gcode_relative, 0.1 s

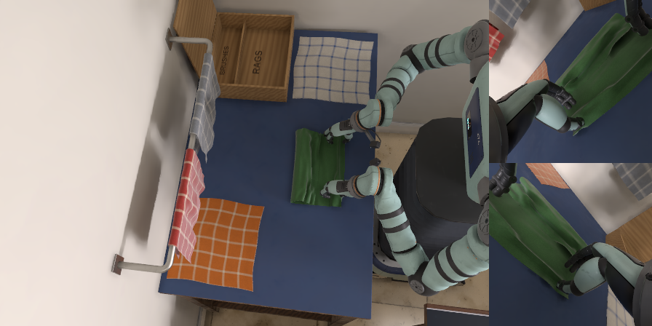R 404 -99 26, 0 0 -100, 100 0 0, 27, tips 13 20 104, 18 59 106, 3 59 105. L 404 82 27, 0 0 -100, -100 1 0, 27, tips 12 -20 104, 18 -59 105, 4 -59 105. Base. Camera 506 538 1364, 13 -37 -92, -99 -12 -9

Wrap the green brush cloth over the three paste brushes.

T1 G91 G1 X0.1 Y0.0 Z-3.0 A0.0 B0.0 C0.0 S26.8
T2 G91 G1 X-0.5 Y0.0 Z-3.4 A0.0 B0.0 C0.0 S27.2
